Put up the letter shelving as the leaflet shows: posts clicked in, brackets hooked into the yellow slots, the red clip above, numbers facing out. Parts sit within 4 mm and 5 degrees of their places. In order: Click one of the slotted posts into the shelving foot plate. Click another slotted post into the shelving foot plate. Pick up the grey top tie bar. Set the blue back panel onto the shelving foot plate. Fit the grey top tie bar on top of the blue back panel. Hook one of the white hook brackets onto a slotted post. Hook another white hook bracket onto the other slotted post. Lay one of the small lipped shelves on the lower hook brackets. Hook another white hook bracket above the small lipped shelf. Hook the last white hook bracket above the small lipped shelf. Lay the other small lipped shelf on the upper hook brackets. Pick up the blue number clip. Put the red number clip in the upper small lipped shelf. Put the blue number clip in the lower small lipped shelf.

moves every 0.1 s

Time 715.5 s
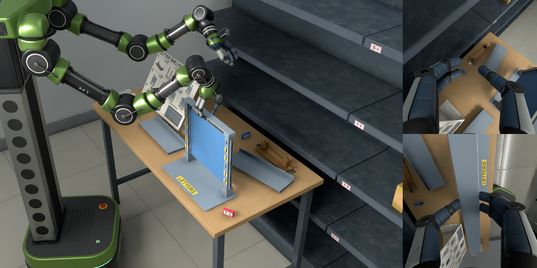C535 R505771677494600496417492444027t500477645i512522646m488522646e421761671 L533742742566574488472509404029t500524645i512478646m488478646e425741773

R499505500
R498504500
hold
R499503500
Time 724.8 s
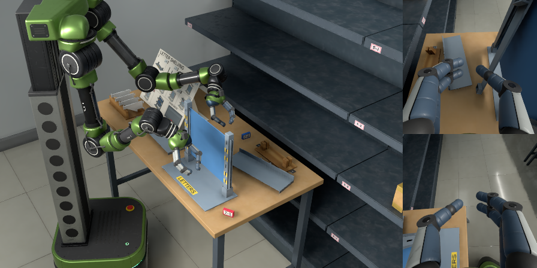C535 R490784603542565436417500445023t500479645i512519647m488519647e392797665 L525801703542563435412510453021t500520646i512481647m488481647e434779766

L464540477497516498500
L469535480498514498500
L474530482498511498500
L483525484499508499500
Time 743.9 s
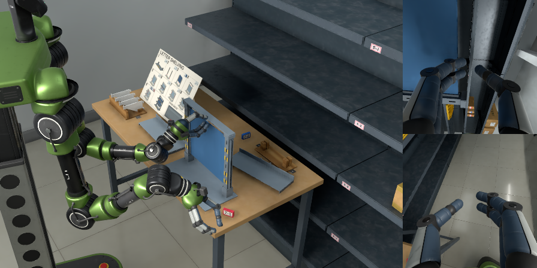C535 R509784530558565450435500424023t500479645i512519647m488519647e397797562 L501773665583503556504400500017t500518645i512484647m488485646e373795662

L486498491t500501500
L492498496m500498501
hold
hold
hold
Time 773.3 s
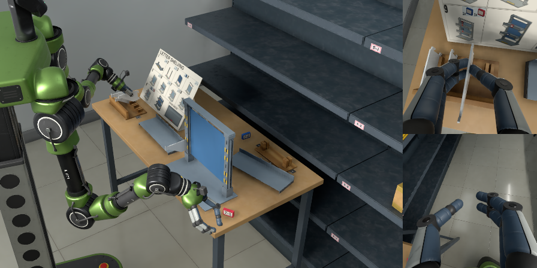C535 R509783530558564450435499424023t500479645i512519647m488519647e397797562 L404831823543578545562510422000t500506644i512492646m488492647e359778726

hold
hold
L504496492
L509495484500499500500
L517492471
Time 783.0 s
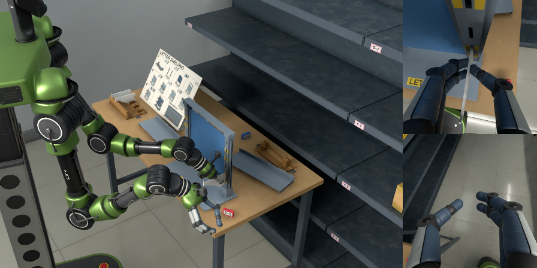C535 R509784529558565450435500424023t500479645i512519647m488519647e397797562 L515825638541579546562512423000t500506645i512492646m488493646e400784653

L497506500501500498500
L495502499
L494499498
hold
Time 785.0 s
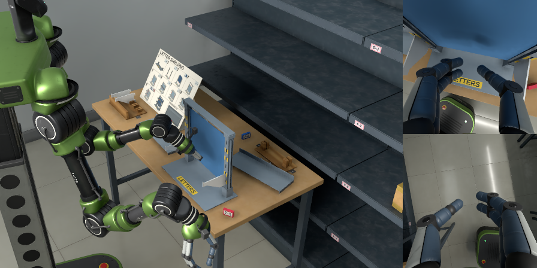C535 R499792496516589457412493454023t500479645i512519647m488519647e415793549 L491811663537579549569512429025t500522646i512480646m488480646e379794663

R485508453510516512500 L462493560500494502500
R486507457509515511500 L462493560500494501500
R488505463508513510500 L461492559501494501500
R489504468507511508500 L460491558501494501500
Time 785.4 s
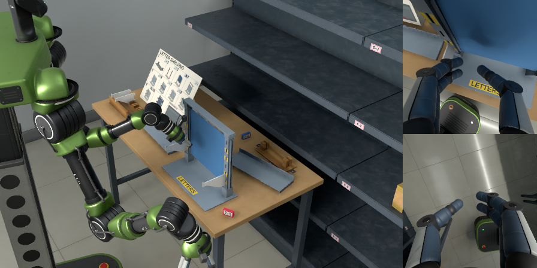C535 R495794482498594466407486467023t500479645i512519647m488519647e422789540 L479809683533580551573513433025t500522646i512480646m488480646e370796668

R491503474506509507500 L459492557501494501500
R492503480505507505500 L460492558501494501500
R494501488 L463495560501493501500
R496500494 L468498562501493502500
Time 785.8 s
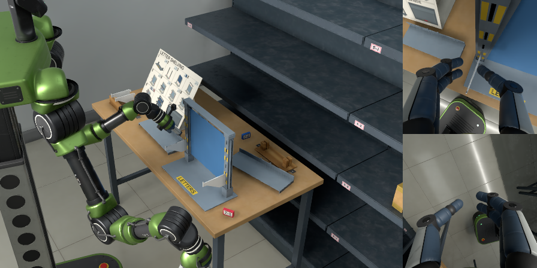C535 R492796476491595471405482473023t500479645i512519647m488519647e425786535 L468807699529580553577514437025t500522646i512480646m488480646e361797670

L477503565501493504500
R499499500 L485508567500493506500
L496513568500493508500
L505516567499493510500
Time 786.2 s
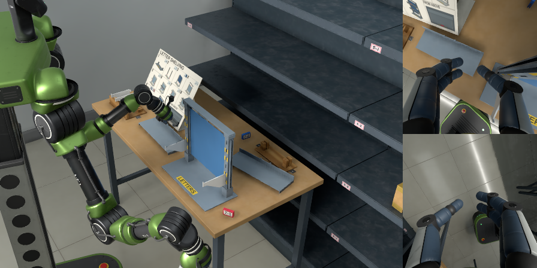C535 R492796476490595471405482473023t500479645i512519647m488519647e425786534 L463810723519581555581519444025t500522646i512480646m488480646e364797672

L512518566499494511500
L517518564498494511500
L519517561498494511500
L519516556498494510500
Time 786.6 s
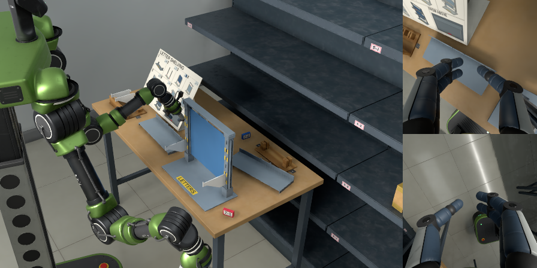C535 R492796476490595471405482473023t500479645i512519647m488519647e425786534 L468816741506584555581528448025t500522646i512480646m488480646e378794681

L518514549499495509500
L516512542500496508500
L513509534500497506500
L509507526500497505500
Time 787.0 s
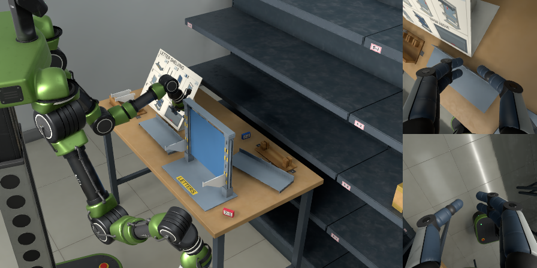C535 R492796476490595471405482473023t500479645i512519647m488519647e425786534 L474820756494584554581536453025t500522646i512480646m488480646e390788690

L505504516
hold
L500500503
L499500501
hold
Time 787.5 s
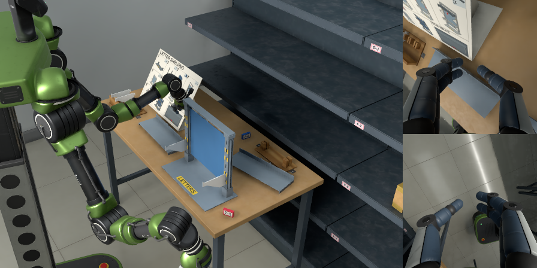C535 R492796476490595471405482473023t500479645i512519647m488519647e425786534 L475821759492584554580537454025t500522646i512480646m488480646e393786693

hold
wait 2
R499496500e501496500 L499496500e501496500
R499491500e501491500 L499491500e501491501
R499483500e501484500 L499484500e501484501
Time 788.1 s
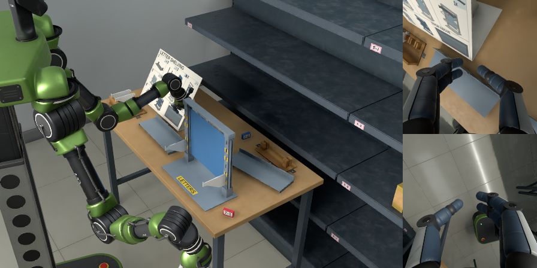C535 R492795476490595471405482473023t500479645i512519647m488519647e425785534 L475820759492584554580537454025t500522646i512480646m488480646e393785693

R499476501e502478500 L499477501e501478501
R499469501e503473499 L499470501e502474501
R499466501e503471499 L499467501e502472501
R498468500e502471499 L498468500e502471501
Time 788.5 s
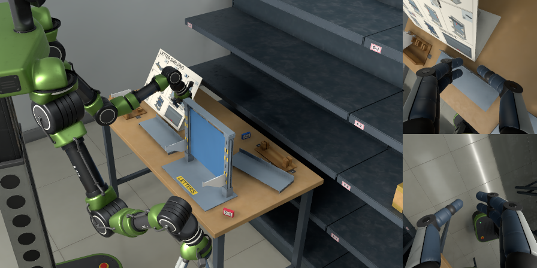C535 R492785476490595471405482473023t500479645i512519647m488519647e426777534 L475811759492584554580537454025t500522646i512480646m488480646e393777693

R498470500e501471500 L498470500e501471501
R498471500e501471500 L499471500e501471500
R499471501e501471500 L499471500e501471501
R499470501e501471500 L499471500e501471501
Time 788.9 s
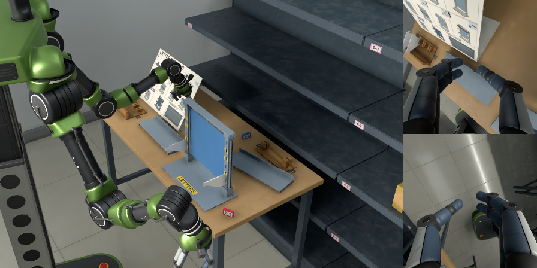C535 R492776476490595471405482473023t500479645i512519647m488519647e426768534 L475801759492584554580537454025t500522646i512480646m488480646e393768693

R499470501e501471500 L499471501e501471501
R499470500e501471500 L499471501e501471501
R498471500e501471500 L499471501e501471501
R498471500e501472500 L499472500e501471500
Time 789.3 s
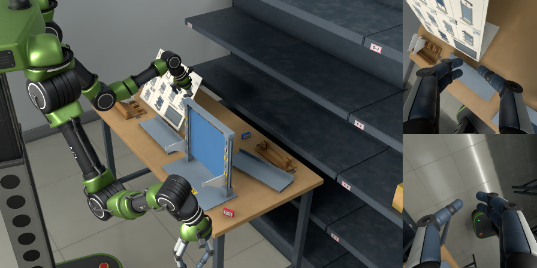C535 R492768476490595471405482473023t500479645i512519647m488519647e426759534 L475793759492584554580537454025t500522646i512480646m488480646e393759693

R498473500e501472501 L498473500e501472500
R499473501e501472501 L498473500e501472500
R499472501e501472501 L498473500e501472500
R499471501e501472500 L499471501e501471501
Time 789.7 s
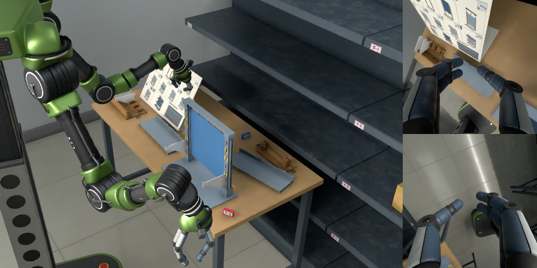C535 R492758476490595471405482473023t500479645i512519647m488519647e426750534 L475783759492584554580537454025t500522646i512480646m488480646e393750693

R499472500e501472501 L499473501e501471500
R498477500e499473502 L499478501e500472500
R498484500e499480502 L499485500e500479500
L498492500
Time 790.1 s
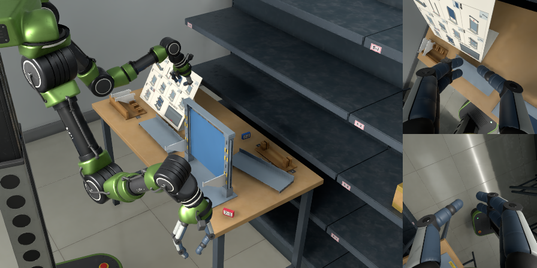C535 R492751476490595471405482473023t500479645i512519647m488519647e425742534 L475777759492584554581537454025t500522646i512480646m488480646e393742693

hold
R499498501
hold
hold
hold
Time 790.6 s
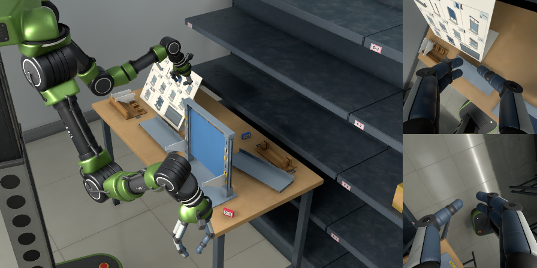C535 R492751476490595471405482473023t500479645i512519647m488519647e425741534 L475776759492584554580537454025t500522646i512480646m488480646e393741693

hold
B503501503
B508503509
B515506518
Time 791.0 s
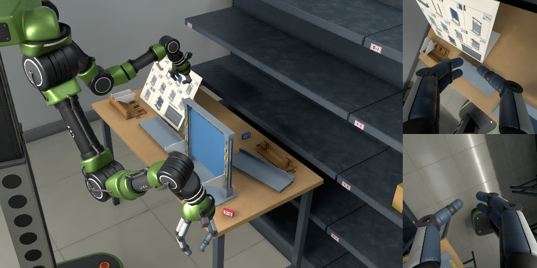C535 R496751479491595471406483472023t500479645i512519647m488519647e427741536 L473776762491584554581537455025t500522646i512480646m488480646e393741694

B522510526
B529513533
B535516540
B541518546
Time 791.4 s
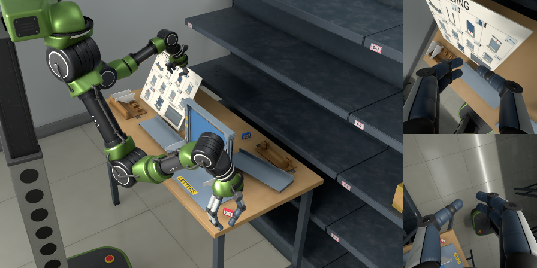C535 R519751505494595470409482462023t500479645i512519647m488519647e443741552 L467776785486584552586537464025t500522646i512480646m488480646e394741707

B545520552
B548522557
B551525561
B554526563
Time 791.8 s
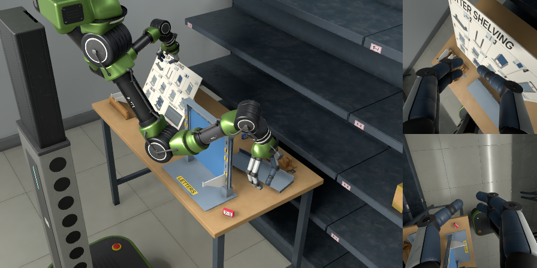C535 R547751545498595470416482449023t500479645i512519647m488519647e467741584 L455776813478584550590537477025t500522646i512480646m488480646e393741728

B556526565
B557527566
B557527566
B555526565
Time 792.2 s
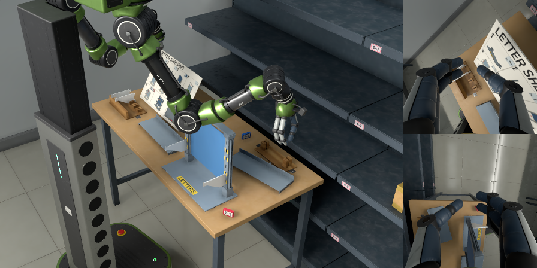C535 R577751611505595470429482432023t500479645i512519647m488519647e488741625 L428777853468584544593537497025t500522646i512480646m488480646e388741753

B553525563
R497498498500500500500 B550524559
B547522555
B542520550
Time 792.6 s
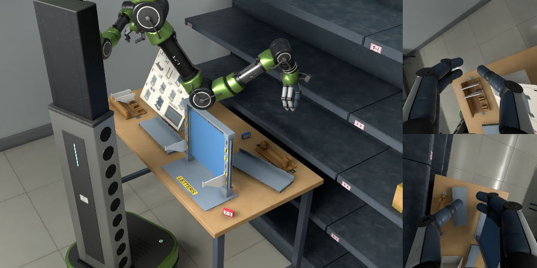C535 R589751665510595471442482421023t500479645i512519647m488519647e499741666 L401776879461584538592537513025t500522646i512480646m488480646e378741774

B538517544
B532514537
B526511530
B519508523
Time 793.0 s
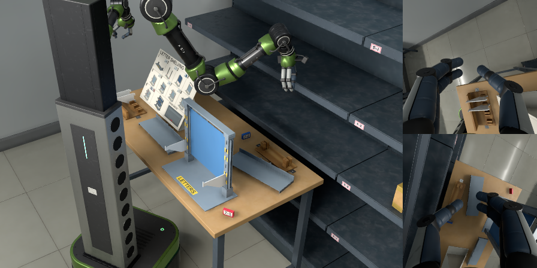C535 R592751700513595472450482415023t500479645i512519647m488519647e503741693 L383777892457584533590537522025t500522646i512480646m488480646e370741786

B513505515
hold
hold
hold
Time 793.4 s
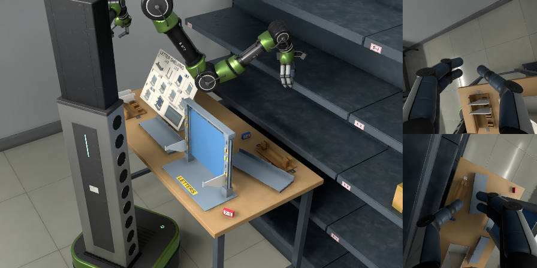C535 R592751705513595472452482414023t500479645i512519647m488519647e503741699 L380776894457584533590537524025t500522646i512480646m488480646e368741789

hold
hold
hold
hold
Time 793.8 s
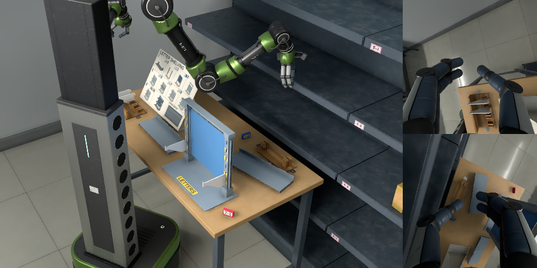C535 R592751705513595472452482414023t500479645i512519647m488519647e504741699 L380776894456584533590537524025t500522646i512480646m488480646e369741789

hold
hold
hold
hold
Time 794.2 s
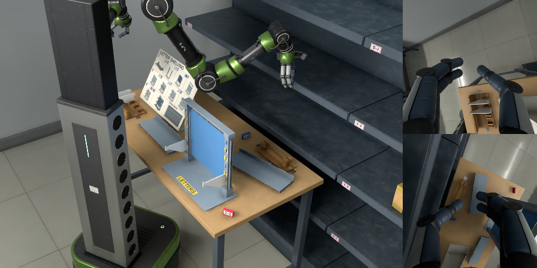C535 R592751705513595472452482414023t500479645i512519647m488519647e503741699 L380776894457584533590537524025t500522646i512480646m488480646e369741789

hold
hold
R497507499500501501500
R496517497500502502500
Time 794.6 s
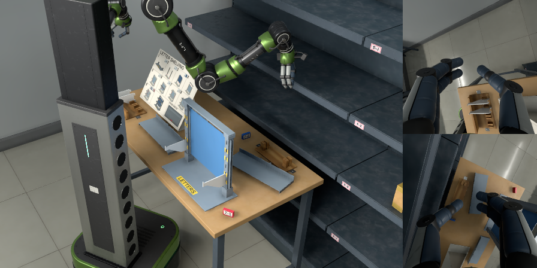C535 R592752705512595472451482415023t500479645i512519647m488519647e503741699 L380776894456584533590537524025t500522646i512480646m488480646e369741789

R494531495500503504500
R493541494500504505500
R491553493500506507500
R490561493499507507500
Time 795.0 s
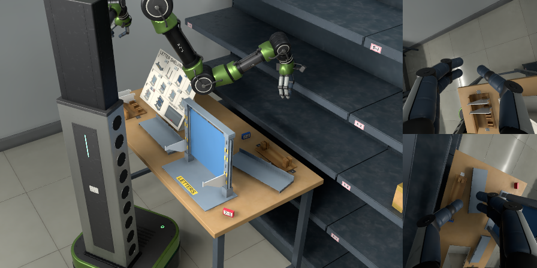C535 R590763703506596472449479417023t500479645i512519647m488519647e500743699 L380776894457584533590537524025t500522646i512480646m488480646e369741789

R488566492499507508500
R488568491499507508500
R487569491499507508500
R486569491500507508500
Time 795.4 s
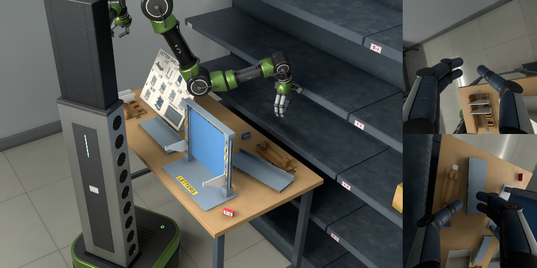C535 R586788701494595471444472422023t500479645i512519647m488519647e495745698 L380776894457584533590537524025t500522646i512480646m488480646e369741789

R485569491500507507500
R484569491500507507500
R483568491499507506500
R481567492499507506500
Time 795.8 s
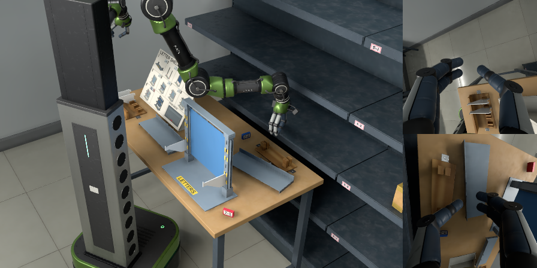C535 R581810698483594471441467427023t500479645i512519647m488519647e494745697 L380776894457584533590537524025t500522646i512480646m488480646e369741789

R480563492499507505500
R480558492500507504500
R482551493500506503500
R484544494500505502500
